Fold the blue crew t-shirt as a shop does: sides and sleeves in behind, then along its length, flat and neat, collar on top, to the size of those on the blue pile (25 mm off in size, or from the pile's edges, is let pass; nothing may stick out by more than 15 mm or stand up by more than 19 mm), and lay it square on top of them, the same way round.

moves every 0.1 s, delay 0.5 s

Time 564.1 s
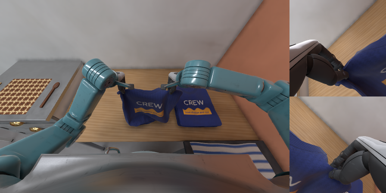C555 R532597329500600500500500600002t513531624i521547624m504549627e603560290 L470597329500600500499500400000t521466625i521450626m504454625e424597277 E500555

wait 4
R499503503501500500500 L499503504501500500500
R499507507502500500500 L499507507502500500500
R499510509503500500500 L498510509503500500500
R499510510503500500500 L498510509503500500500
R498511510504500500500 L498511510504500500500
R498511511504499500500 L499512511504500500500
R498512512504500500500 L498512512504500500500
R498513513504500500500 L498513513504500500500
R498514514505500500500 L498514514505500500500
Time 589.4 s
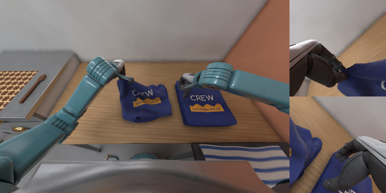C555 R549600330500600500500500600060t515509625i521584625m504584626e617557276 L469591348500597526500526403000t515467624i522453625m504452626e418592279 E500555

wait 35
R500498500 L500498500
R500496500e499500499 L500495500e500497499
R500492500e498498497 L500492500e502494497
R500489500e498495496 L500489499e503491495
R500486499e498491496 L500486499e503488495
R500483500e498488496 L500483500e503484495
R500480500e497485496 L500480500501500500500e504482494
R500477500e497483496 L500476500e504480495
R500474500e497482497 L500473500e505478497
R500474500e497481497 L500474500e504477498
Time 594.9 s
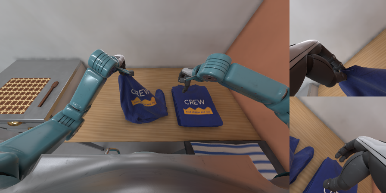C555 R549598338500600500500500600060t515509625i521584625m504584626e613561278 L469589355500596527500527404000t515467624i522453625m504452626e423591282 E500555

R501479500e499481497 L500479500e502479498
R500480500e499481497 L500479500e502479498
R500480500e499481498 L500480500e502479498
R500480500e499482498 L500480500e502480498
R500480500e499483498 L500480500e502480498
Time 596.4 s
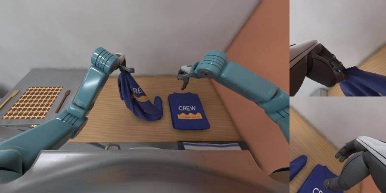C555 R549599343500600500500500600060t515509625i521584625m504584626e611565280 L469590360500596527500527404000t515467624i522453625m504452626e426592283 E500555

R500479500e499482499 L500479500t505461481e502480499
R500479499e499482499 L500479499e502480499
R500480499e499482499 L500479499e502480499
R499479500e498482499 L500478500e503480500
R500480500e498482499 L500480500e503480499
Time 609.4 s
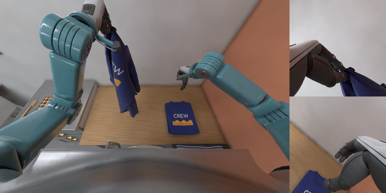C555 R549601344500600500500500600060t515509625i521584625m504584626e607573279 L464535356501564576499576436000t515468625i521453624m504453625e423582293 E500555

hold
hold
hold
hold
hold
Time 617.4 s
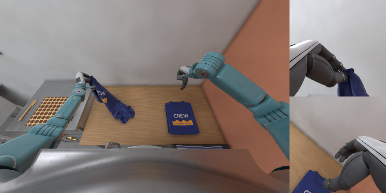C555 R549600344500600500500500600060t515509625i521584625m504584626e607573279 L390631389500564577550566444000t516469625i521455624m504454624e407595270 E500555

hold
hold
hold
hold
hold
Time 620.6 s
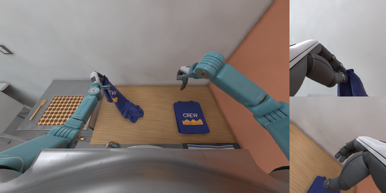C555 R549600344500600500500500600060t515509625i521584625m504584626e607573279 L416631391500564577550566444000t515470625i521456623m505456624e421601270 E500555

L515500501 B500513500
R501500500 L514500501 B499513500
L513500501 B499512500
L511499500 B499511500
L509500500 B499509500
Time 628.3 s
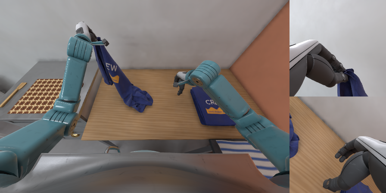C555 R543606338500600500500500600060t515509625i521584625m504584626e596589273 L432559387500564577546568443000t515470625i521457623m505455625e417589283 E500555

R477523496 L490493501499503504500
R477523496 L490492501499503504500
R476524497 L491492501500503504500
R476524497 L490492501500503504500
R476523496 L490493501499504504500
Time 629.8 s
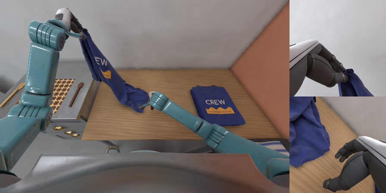C555 R508641333500600500500500600060t515509625i521584625m504584626e570602270 L418548389501566575522573435000t515470625i521457623m505455625e400578283 E500555

hold
R500500500
hold
hold
hold
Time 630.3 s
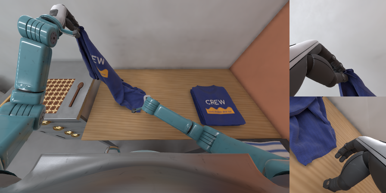C555 R501648332500600500501500600060t515509625i521584625m504584626e564603269 L415546389501567574517573434000t515470625i521457623m505455625e397576283 E500555

L500500499
hold
L499500499
L499500500
hold
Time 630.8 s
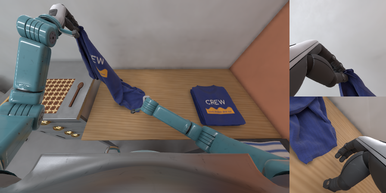C555 R501648332500600500501500600060t515509625i521584625m504584626e564603269 L415546389500567574517573434000t515470625i521457623m505455625e397576283 E500555

hold
hold
hold
hold
hold
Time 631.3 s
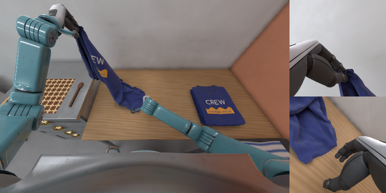C555 R501648332500600500501500600060t515509625i521584625m504584626e564603269 L415546389500567574517573434000t515470625i521457623m505455625e396576283 E500555

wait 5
R496502501
R492505503
R489507504
R487507504
R486508504
R485509505
R485510505
R484510505
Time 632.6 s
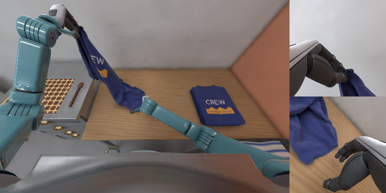C555 R499649333500600500501500600060t515509625i521584625m504584626e561603269 L415546389500567574517573434000t515470625i521457623m505455625e396576283 E500555

R483509505e486493510
R483509505e488490514
R486511505e489490513
R488511504e489490511
R492512503e491492508
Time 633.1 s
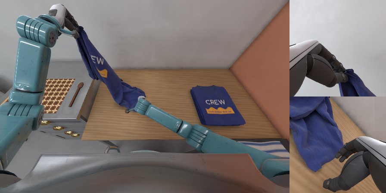C555 R491654335500600500501500600060t515509625i521584625m504584626e552602271 L415546389500567574517573434000t515470625i521457623m505455625e396576283 E500555

R495512502e493495504
R498513501e496497502
R499511500e497497502
hold
R500502500
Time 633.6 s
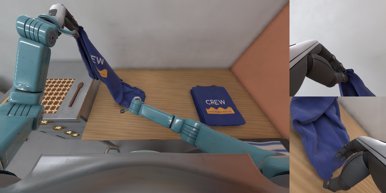C555 R484660338500600500501500600060t515509625i521584625m504584626e546596277 L415546389500567574517573434000t515470625i521457623m505455625e396576283 E500555

hold
hold
hold
hold
R500501500
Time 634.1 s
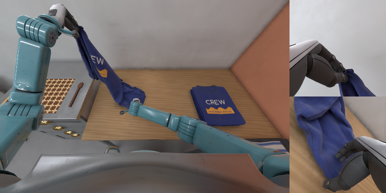C555 R483665338500600500501500600060t515509625i521584625m504584626e544595278 L415546389500567574517573434000t515470625i521457623m505455625e396576283 E500555

R500502500e501498503
R500503500e501497504
R500503500e501497504
R500503500e500497504
R500503500e500496504
R500503500e500496503
R500503500e500497503
R500503500e500497503
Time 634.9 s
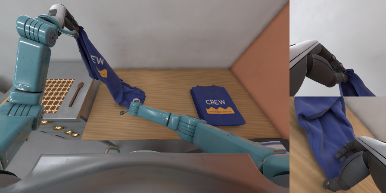C555 R483666338500600500501500600060t515509625i521584625m504584626e544594279 L415546389500567574517573434000t515470625i521457623m505455625e396576283 E500555

R500504499m500501500e499497503
R500500500500500500500e500501499
hold
hold
hold
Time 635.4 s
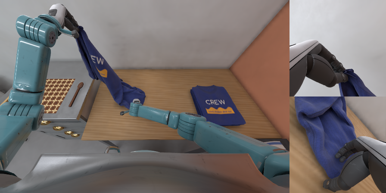C555 R483667338500600500501500600060t515509625i521584625m504584625e544593282 L415546389500567574517573434000t515470625i521457623m505455625e396576283 E500555

Rm501501500
hold
hold
R500501499
R500502499
R500503500
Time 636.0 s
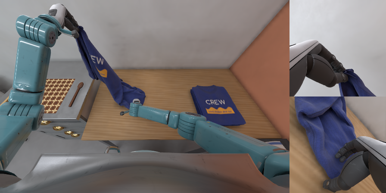C555 R483667338500600501501499600060t515509625i521584625m505585625e544593281 L415546389500567574517573434000t515470625i521457623m505455625e396576283 E500555

R500503500
R500503499m500500501
hold
R500504499
Rm500501501
hold
Ri501501500
Rm500501501
hold
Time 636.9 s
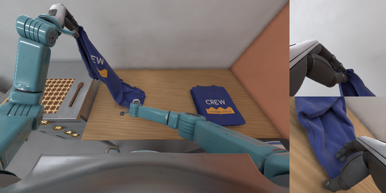C555 R482667338500600502501498600060t515509625i521584625m504584625e543593281 L415546389500567574517573434000t515470625i521457623m505455625e396576283 E500555

Rt500501500
hold
Ri500500501m500500501
Rt500505500i500495500m500495500
hold
Rt500504500m500495500
R501504499t500504500i500495500m500495500
Rt500504500i500495500m500495500
Rt500504500i500495500
Rt500504500i500495500m500496500
Rt500504500i500495500m500496501
Rt500504500i500495500m500496501
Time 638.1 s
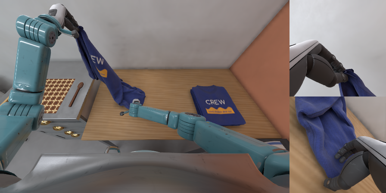C555 R482667338500600502501498600053t515512625i521581625m504581625e543593281 L415546389500567574517573434000t515470625i521457623m505455625e396576283 E500555

Rt500505500i500495500m500496500
Rt500505500i500495500m500495500
Rt500505500i500495500m500495500
Rt500505500i500495500m500496500
Rt500506500i500495500m500496500
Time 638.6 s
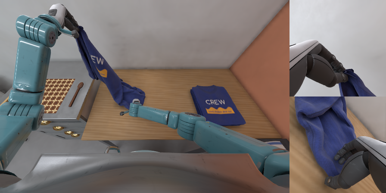C555 R482667338500600501501499600043t515517625i521575625m504575625e543593281 L415546389500567574517573434000t515470625i521457623m505455625e396576283 E500555

Rt500506500i500494500m500496501
Rt500506500i500494500m500496501
Rt500506500i500494500m500495500
R502504498t500505500i500494500m500495500
Rt500506500i500493500m500495500
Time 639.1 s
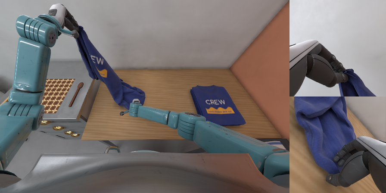C555 R482667338500600501501499600031t515523625i521570626m504568625e543593281 L415546389500567574517573434000t515470625i521457623m505455625e396576283 E500555

Rt500506499i500493499m500495500
Rt500506499i500493499m500495500
Rt500505500i500493500m500495500
Rt500504500i500495500m500495500
Rt500505500i500499500m500495500
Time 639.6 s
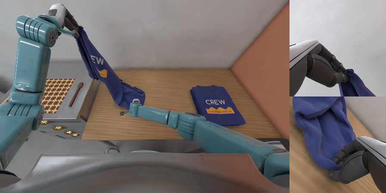C555 R482667338500600502501498600015t515532625i521563626m504561625e544593281 L415546389500567574517573434000t515470625i521457623m505455625e396576283 E500555

Rt500507500i500500499m500495500
Rt500503499
R501504499499500500500t501518493i499487496m500494497
Rt503531485i498478491m501490494
Rt505540479i497473487m501487493
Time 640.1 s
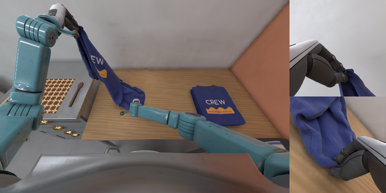C555 R482667339500600501501499600003t515537625i521555626m504554626e544593281 L415546389500567574517573434000t515470625i521457623m505455625e396576283 E500555

Rm501487493
hold
Rt506541478i497475487
R501504498
hold
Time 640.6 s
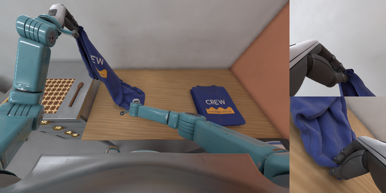C555 R482667338500600501500499600001t515537625i521553626m504552625e544593281 L415546389500567574517573434000t515470625i521457623m505455625e396576283 E500555

hold
Ri497474487
hold
hold
Rt506542478m503486493
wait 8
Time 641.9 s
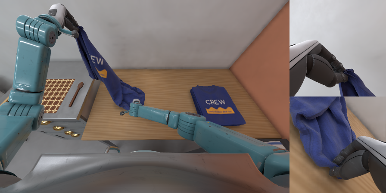C555 R482667338500600501501499600001t515537626i521552626m503552626e544593281 L415546389500567574517573434000t515470625i521457623m505455625e396576283 E500555

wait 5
R501503499
R501504499
hold
hold
hold
R503497499e507498504 L500502498
R506490499500500500500e513495509 L500504496499500500500
R507484501501500500500e515494510 L500505495498501501500
R506482501 L500505494498501501500
R506480501501500500500 L500506493498501500500
R507480501501500500500 L500507492498501500500
R509479501501500500500 L500507492
R511479501502500500500 L500507492498500501500
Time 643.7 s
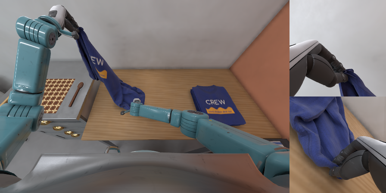C555 R484663338500600501501499600001t515537626i522552626m503552626e548592284 L415547387500568574516573433000t515470625i521457623m505455625e395576282 E500555

R514479501 L500508492497501501500
R516481501502500499500 L500508491497501501500
R519482501502500499500 L499508490497501500500
R522482500503500500500 L499509490497501500500
R525482501503500500500 L500510490497501501500
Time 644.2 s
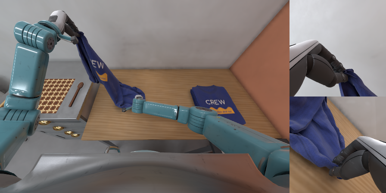C555 R489652339500600504500496600001t515537626i522552626m503552626e556590286 L415551383500570571515570431000t515470625i521457623m505455625e393578278 E500555

R527483501503500500500 L500510490497501501500
R528483501503500500500 L500510489497501501500
R528483501503500500500 L500510489497501501500
R529482501503500500500 L500510489497501501500
R530482501503500500500 L499510489497501500500
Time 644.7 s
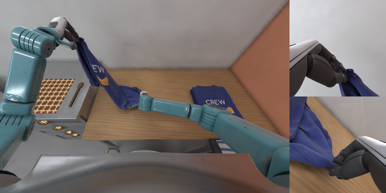C555 R499642339500600509500491600001t515537626i522552626m503552626e569589287 L415556378501574567513567427000t515470625i521456623m505455625e390579274 E500555

R531482501503500499500 L499511488497501500500
R531482501504500499500e529487495 L500511488497501501500
R531481500504500500500 L500511488497501501500
R531481500503500500500 L500511488496501501500
R531481501503501500500 L500511488496501501500
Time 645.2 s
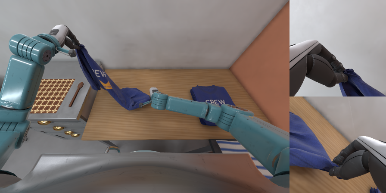C555 R514633340500599514500486599001t515537626i522552626m503552626e585585285 L414561372501577564511563423000t515470625i521456623m505455625e387580269 E500555

R531481501503501500500 L500510488497501501500
R531482501503500500500 L499511488497501501500
R531482501504500500500e527481488 L499511488496502501500
R530482501504500500500i497474486 L500511489
R530481501503500500500 L500511489497501501500
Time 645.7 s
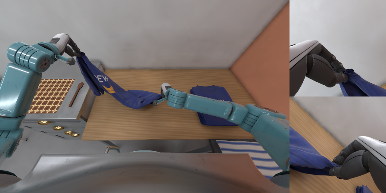C555 R531623341500598521500479598001t515537626i522552626m503552626e600579280 L414568366501581559508559419000t515470625i521456623m505455625e384581263 E500555

R530482501503500500500 L500511489496501501500
R530482500503500499500 L499510489496501501500
R528483500503500499500 L500510489497501501500
R527483501503500500500 L500510489497501500500
R527484501503500500500 L500509490497501500500
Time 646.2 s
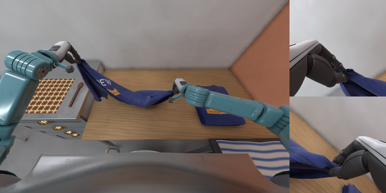C555 R547612341500596527501473596001t515537625i521552626m502553626e614569273 L414573359501584554505554416000t515470625i521456623m505455625e382581257 E500555

R527484501503500500500 L499508490497501501500
R525485501503500500500 L500509491
R524486500503500500500 L500509491498501501500
R523486500503500500500 L500508491497501501500
R522486501502501500500 L499507492
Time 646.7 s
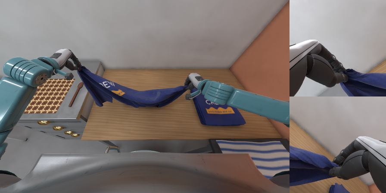C555 R562603342500595533500467595001t515537625i521552626m502553626e624560263 L414579353501587549503549413000t515470625i521456623m505455625e379580252 E500555

R520488501502501500500 L499507493498501500500
R519488501503500500500 L500507493498501500500
R518489500 L500506493498501501500
R518490500502500500500 L500506493498500501500
R517490501 L499505494498500501500e496496495
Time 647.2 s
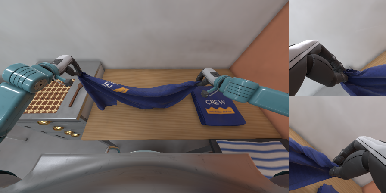C555 R575596342500593537500463593001t515537625i521552626m502553626e630551254 L414583349500589546501546411000t515470625i521456623m505455625e378579247 E500555

R514491501502500500500 L499505495e496495495
R508494500 L500503497499501500500e498497497
hold
R501500500
hold
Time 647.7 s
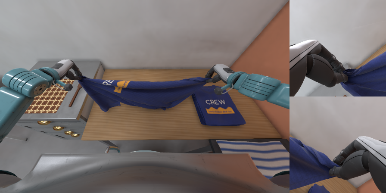C555 R584590343500591541500459591001t515537625i521552626m502552626e633544247 L414587345500590543500543410000t515470625i521456623m505455625e376579244 E500555

hold
R500499500 L500498500
R500495500e500496500 L500494500e501497500
R500488500e500490499 L499488500e503492499
R501482499e499485499 L499482500e504487499
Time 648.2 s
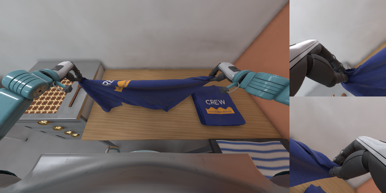C555 R586589343500591542500458591001t515537625i521552626m502552626e633543245 L414588344500591542499542409000t515470625i521456623m505455625e376578243 E500555

R501478499e499482499 L500478499e503483500
R500473500e500481499 L500473499e502480502
R500473500e499481499 L499474500e501480501
R500477500e499482499 L499477501e502480500
R500479500e499482499 L500479500e502480499
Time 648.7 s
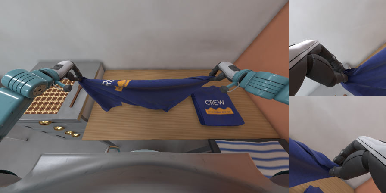C555 R586588343500591542500458591001t515537625i521552626m502552626e633543245 L414587345500591542499542409000t515470625i521456623m505455625e377579244 E500555

R501478500e499480499 L500477500e502479500
R500478500e499480499 L500477500e502479500
R500477500e499480500 L500477500e501479500
R500479500e499481500 L500480500e501480499
R501478500e499481499 L500479500e502481499
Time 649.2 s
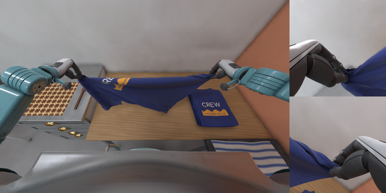C555 R586587345500591542500458591001t515537625i521552626m502552626e633545246 L414586347500591542499542409000t515470625i521456623m505455625e378580246 E500555

R501478500e499481499 L500478500e502480499
R500477500e499481500 L500477500e502479500
R500477500e499481500 L500478500e501479500
R500479500e499482500 L499478500e502480500
R500482500e499483500 L499481500e503482498
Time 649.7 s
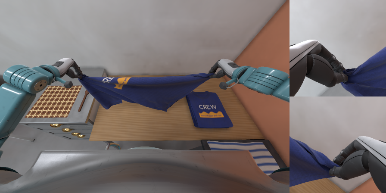C555 R586587346500591542500458591001t515537625i521552626m502552626e632546247 L414586348500591542499542409000t515470625i521456623m505455625e379581248 E500555

R500487500e499487500 L500487500e503485497
Re499495499 L500494500e503493498
Le501499499
hold
hold
